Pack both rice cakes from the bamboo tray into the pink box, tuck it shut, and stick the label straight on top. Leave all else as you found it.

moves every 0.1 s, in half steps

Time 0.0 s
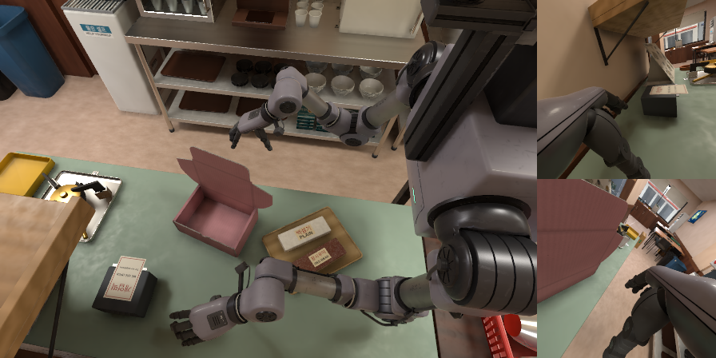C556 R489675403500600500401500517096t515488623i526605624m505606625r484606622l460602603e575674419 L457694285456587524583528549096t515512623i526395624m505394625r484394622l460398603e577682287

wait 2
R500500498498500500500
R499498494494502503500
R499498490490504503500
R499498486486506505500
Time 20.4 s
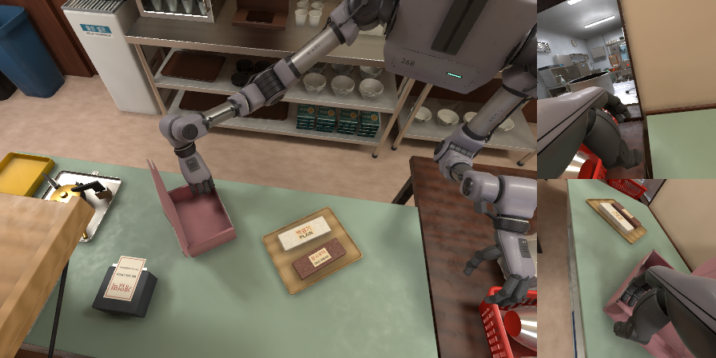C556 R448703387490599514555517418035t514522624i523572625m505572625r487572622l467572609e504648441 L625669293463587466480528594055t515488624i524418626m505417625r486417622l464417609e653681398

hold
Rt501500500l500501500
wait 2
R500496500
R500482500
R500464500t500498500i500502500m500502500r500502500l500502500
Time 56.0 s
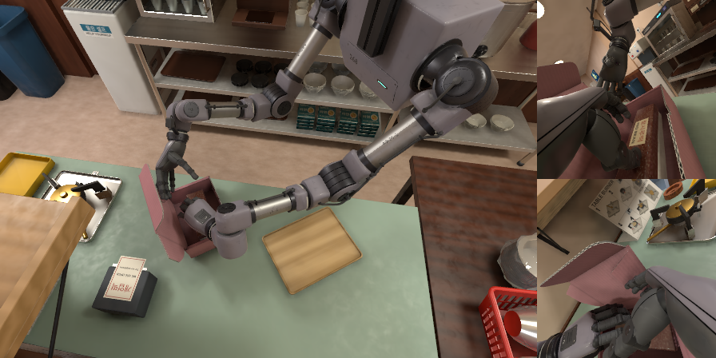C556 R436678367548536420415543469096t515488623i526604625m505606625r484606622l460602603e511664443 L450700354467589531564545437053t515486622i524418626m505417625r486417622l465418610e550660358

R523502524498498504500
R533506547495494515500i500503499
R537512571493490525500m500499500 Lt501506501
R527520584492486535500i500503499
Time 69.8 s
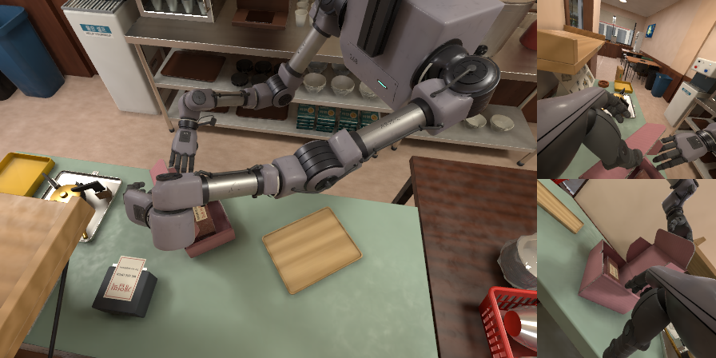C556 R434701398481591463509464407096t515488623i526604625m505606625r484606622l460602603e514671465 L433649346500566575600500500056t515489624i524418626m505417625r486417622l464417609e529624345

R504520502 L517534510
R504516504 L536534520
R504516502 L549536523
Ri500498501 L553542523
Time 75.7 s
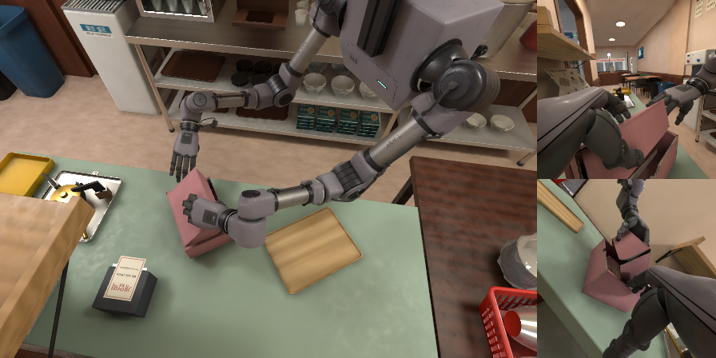C556 R435703398481590461508462408096t515488623i526608623m505606625r484606622l460602603e514672466 L456685357475575562594535497056t516490625i524419625m505418625r486418622l466424609e560669365

L506512503495500511500
L513522507492500519500t498497500
L515530507489500525500
L515534507489500525500
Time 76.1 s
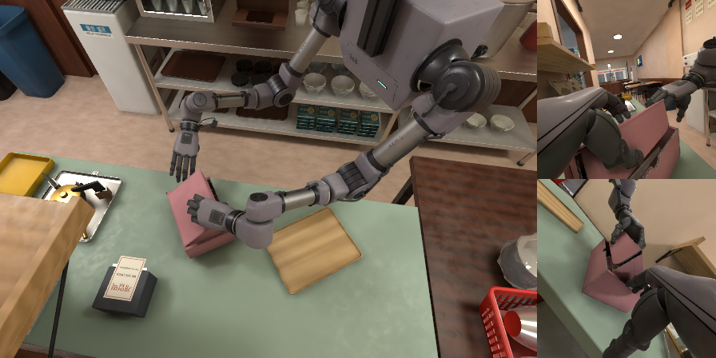C556 R435703398481590461508462408096t515488623i526608623m505606625r484606622l460602603e514672466 L457689358464574557588548494056t516490625i524419625m505418625r486418622l466424609e565672367

L513528505492500519500
R502506500 L506518503500500500500
R502500500i500498500 L504510502508500483500t499497500
R498486500i500498500 L502504500513500471500t500495499i500501500m500502500
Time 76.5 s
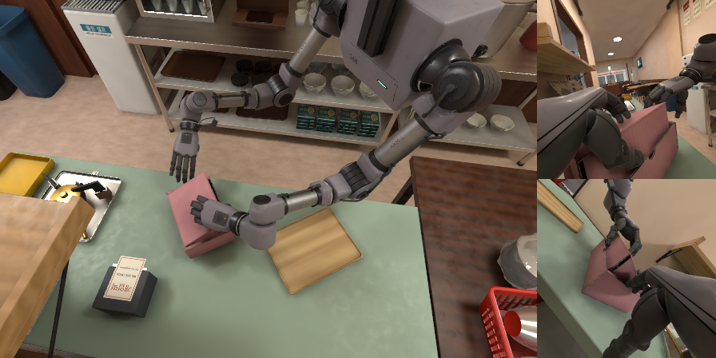C556 R435703398481590462508463408096t515488623i526607624m505606625r484606622l460602603e514672466 L459692359463574557588548494057t515490625i524419625m505418625r486417622l466423609e567673368

R496468502t500508502i500497501m500498500r500499500l500499501 L502506502516500464500t500494500i500502501m500502500r500501500
R496450521t500511502i500496501m500495500r500495500l501496502 L502512502518500462500r500501500l500501500
R494440543498502500500t500513501i500495500m500492500r501492500l501494503 L502516502517500466500t499496500l500501500
R488448574492506499500t500512500i499493499m500490500r501490500l501493503 L502518502511500475500t499498500i500499500l500501500
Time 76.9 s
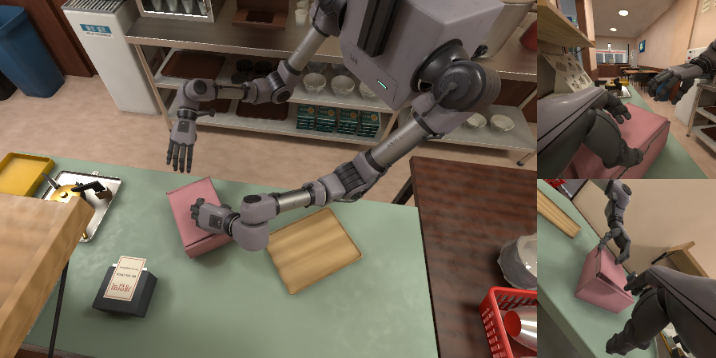C556 R434692404481590462508462408083t515500625i525597627m505600625r485599622l461597606e513671470 L460693359482573566597525499051t515487625i523421626m505419625r486417622l465420609e562670366

R473460593485514495500t500511500i499493499m500489500r501490500l501494503 L502514502507502485500t499497500i500500499m500501500l500501500
R453478611479522492500t500511500i499493499m500489500r501490500l502493503 L504506502503502492500t500501500i500498500m500499500r500501500l500498500
R436490617473530491500t500511500i499492500m500489500r501490500l502492502 L502490502t500503500i500497500m500498500l499496500
R428496618473536491500t500511500i499490500m500489500r501489500l502491501 L500468502502498498500
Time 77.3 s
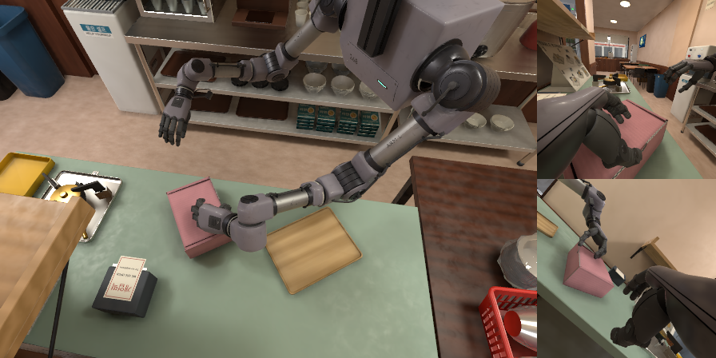C556 R423687426478585452490449415057t515514624i524587625m505586625r486586622l464587609e510667494 L460693359487573568598520498054t515488625i524418626m505418625r486418622l464417609e560669365

R426494620473540493500t500511500i499490500m500489500r501489500l502491500 L500450500t500502500i500499500l500499500
R428492618475542495500i499489500m500489500r501489500l502492500 L500452500
R432492616477544496500t500501500i499489500m500495500r501493500l502491500 L500466500
R440492603482542498500t500502500i500495500m500495500r500495500l501495500 L500482500
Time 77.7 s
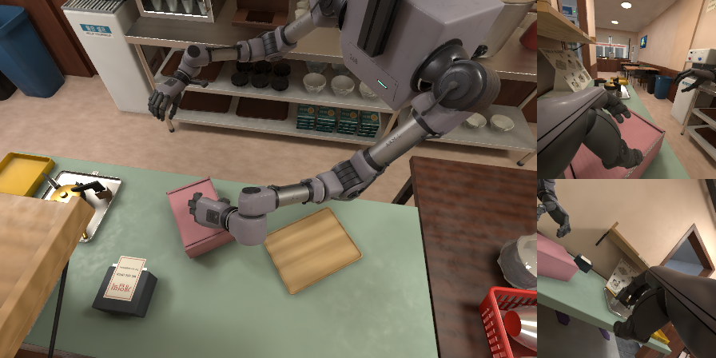C556 R408685450465577446464436432037t515522625i523573625m505575625r487574622l466575609e509657513 L460684359486572568598520499056t515489625i524418626m505418625r486418622l464417609e559669366

R452492583486534497500t500501500i500495500m500496500r500496499l501495500 L500494500
R469496553490522499500t500507498i500497499m500497499l501497500
R485498526496512500500t500500499i500499500m500499500r500498500l500499500
Rt500505499i500497499m500498499l500499500
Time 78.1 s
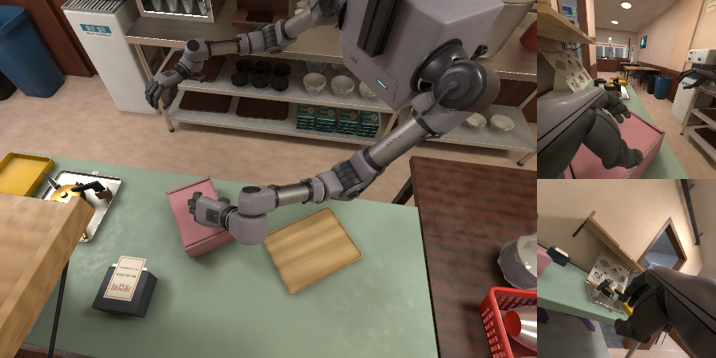C556 R402684460458574447454433442031t515525623i523571625m505571625r487571622l467572609e509653519 L460684359486572568598520499056t515489625i524418626m505418625r486418622l464417609e559668366

Rt501513497i499493499m500496499l500499500
Rt500499501i500499500m500499500
Rt500494502i500503501m500501501
hold
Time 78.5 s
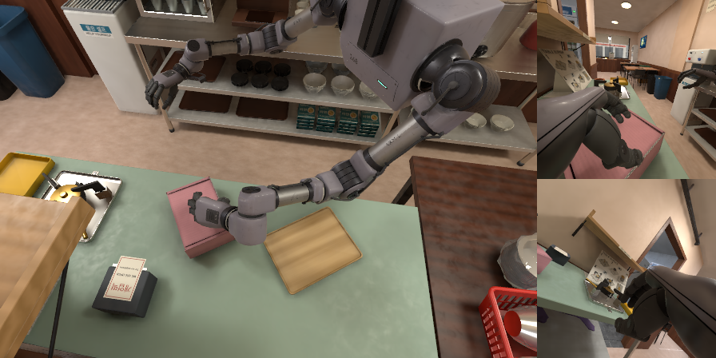C556 R402684460458574448454433442029t515526624i522569625m505570625r487571622l467571609e509653519 L460684359486572568598520499056t515489625i524418626m505418625r486418622l464417609e559668365

hold
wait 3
B501501504
B503504514
B507508528
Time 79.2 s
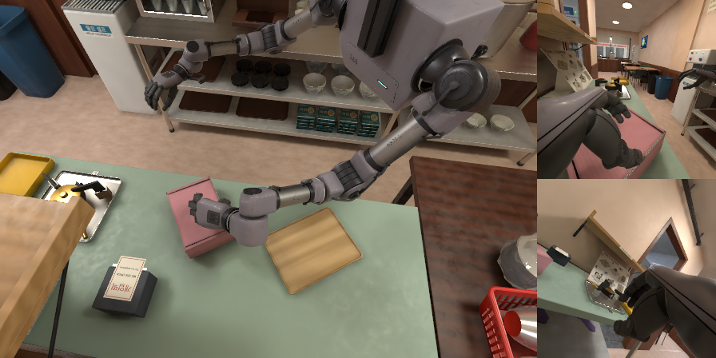C556 R401684457459574447455433441032t515524625i523571625m505570625r487570622l467571609e508653517 L461684357485572568598520500056t515489625i524418626m505418625r486418622l464417609e560668364

B512512543
R499500494 B515516556
R500500496 B518518566
B519520573
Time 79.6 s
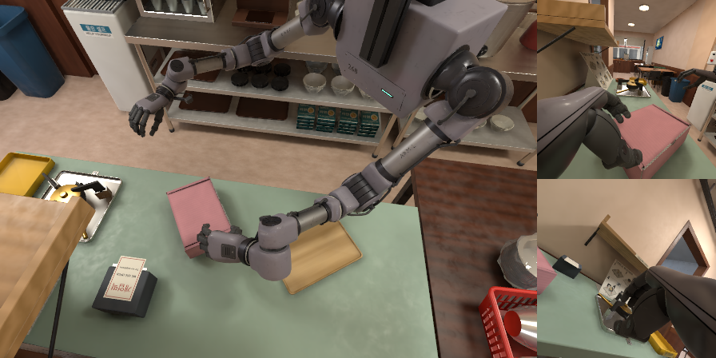C556 R397684420467574441465433435032t515524625i523571625m505570625r487570622l467571609e493654496 L471684330475572564597520515056t515489625i524418626m505418625r486418622l464417609e568668353

B520522576
B519522575
B518520569
B516517562
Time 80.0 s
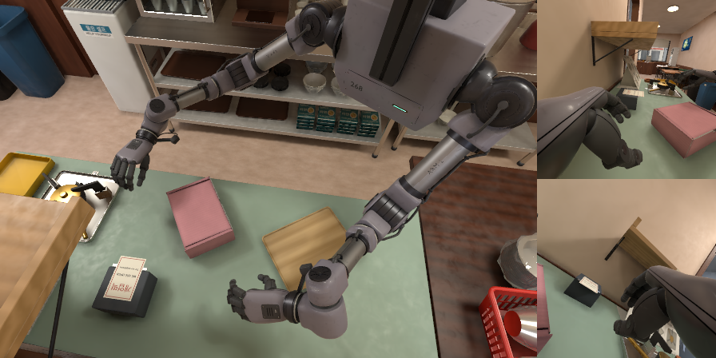C556 R400684367481574436479433429032t515524625i523571625m505570625r487570622l467571609e478654462 L492683295462572558591520536056t515489625i524418626m505418625r486418622l464417609e582668338

B514515553
B510511540
B506507525
hold
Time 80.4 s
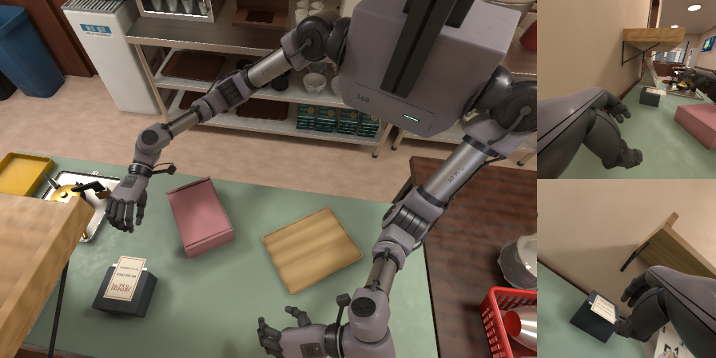C556 R407684339489574434488433427032t515524625i523571625m505570625r487570622l467571609e473654441 L507683278455572553587520546056t515489625i524418626m505418625r486418622l464417609e591668331

hold
hold
hold
hold
